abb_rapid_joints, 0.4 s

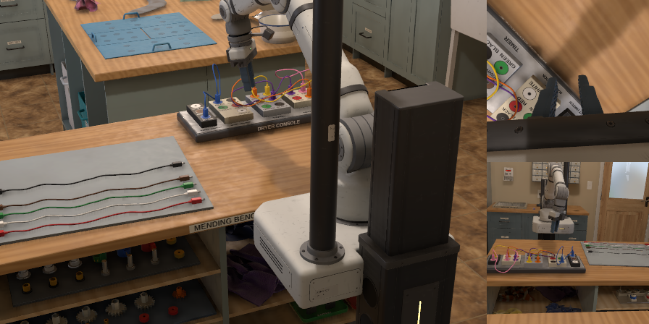R joints -3 45 70 -8 72 -47, 696 10 177, -11 -13 -99, -80 60 1, 26. Torso joints 544. Base. Camera -1238 728 937, 85 -30 -44, -35 -94 -2
MoveAbsJ [-3.4,45.0,70.1,-7.6,71.6,-47.2], vmax, fine, tool0;
g_MoveTo 26.2;
Set_torso [543.6];
Set_base [0.0,0.0,0.0];

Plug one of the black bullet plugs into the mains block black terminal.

MoveAbsJ [-18.5,49.0,65.5,-17.5,83.8,-41.4], vmax, fine, tool0;
